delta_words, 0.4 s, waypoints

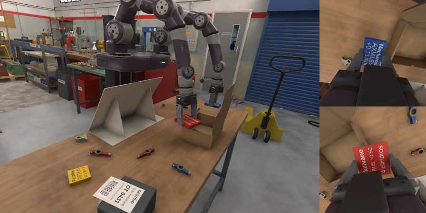R 157 338 731, 14 98 -15, -75 0 -67, 91. L 357 336 990, 1 100 -1, -52 0 -85, 54. Base. Camera 463, 3 36 93, 100 -7 0

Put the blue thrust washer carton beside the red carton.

R right 103 down 7 away 81 tipnear 2 ccw 17 tipright 2 close 12 L right 1 away 1 tipaway 0 close 10 B500500500
